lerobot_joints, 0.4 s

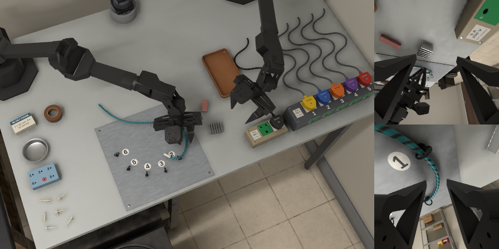R joints 45 61 33 -17 65 77, 573 -42 24, 45 7 -89, 41 87 28, 33. L joints 24 46 49 25 68 -62, 590 144 90, 11 -48 -87, 98 18 3, 66. Camera 1040 -347 1359, -35 23 -91, 46 88 5
{"right_j1.pos": 44.5, "right_j2.pos": 60.7, "right_j3.pos": 32.7, "right_j4.pos": -17.1, "right_j5.pos": 64.9, "right_j6.pos": 77.0, "right_grip.pos": 50, "left_j1.pos": 24.2, "left_j2.pos": 46.0, "left_j3.pos": 49.1, "left_j4.pos": 25.0, "left_j5.pos": 67.9, "left_j6.pos": -61.8, "left_grip.pos": 100}

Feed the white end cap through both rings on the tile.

{"right_j1.pos": 44.4, "right_j2.pos": 61.1, "right_j3.pos": 32.1, "right_j4.pos": -16.3, "right_j5.pos": 65.2, "right_j6.pos": 76.0, "right_grip.pos": 49, "left_j1.pos": 24.2, "left_j2.pos": 46.0, "left_j3.pos": 49.1, "left_j4.pos": 25.0, "left_j5.pos": 67.9, "left_j6.pos": -61.8, "left_grip.pos": 100}
